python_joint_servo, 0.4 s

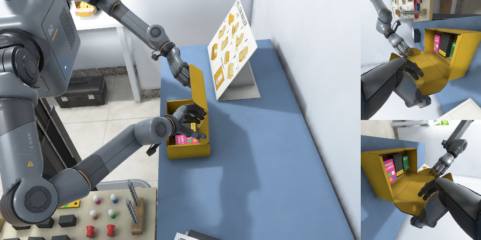R joints 6 60 -52 122 8 -15 -30, 497 -110 175, 80 6 -59, -7 100 0, 57, tips 16 7 123, 27 80 125, 6 80 125, -16 80 121. L joints 7 66 -46 108 -62 9 43, 502 145 177, 80 -10 -59, 12 99 0, 55, tips 16 -8 123, 27 -80 125, 6 -80 125, -16 -80 121. Torso joints 820. Base. Camera 455 -791 932, -2 69 -72, 100 -5 -8
right.servo_j([0.113, 1.054, -0.903, 2.123, 0.131, -0.269, -0.527])
right.gripper.move(0.057)
right.move_thumb(0.016, 0.007, 0.123)
right.move_index(0.027, 0.080, 0.125)
right.move_middle(0.006, 0.080, 0.125)
right.move_ring(-0.016, 0.080, 0.121)
left.servo_j([0.128, 1.151, -0.798, 1.885, -1.076, 0.166, 0.755])
left.gripper.move(0.055)
left.move_thumb(0.016, -0.008, 0.123)
left.move_index(0.027, -0.080, 0.125)
left.move_middle(0.006, -0.080, 0.125)
left.move_ring(-0.016, -0.080, 0.121)
torso.move(0.820)
base.move(0.000, 0.000, 0.000)

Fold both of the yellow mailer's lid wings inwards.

right.servo_j([0.007, 0.925, -0.845, 2.149, 0.007, -0.388, -0.503])
right.gripper.move(0.038)
right.move_thumb(0.017, 0.010, 0.123)
right.move_index(0.027, 0.075, 0.125)
right.move_middle(0.006, 0.075, 0.125)
right.move_ring(-0.016, 0.076, 0.121)
left.servo_j([0.262, 1.232, -1.016, 1.955, -1.103, -0.054, 0.898])
left.gripper.move(0.038)
left.move_thumb(0.017, -0.016, 0.123)
left.move_index(0.026, -0.080, 0.125)
left.move_middle(0.006, -0.080, 0.124)
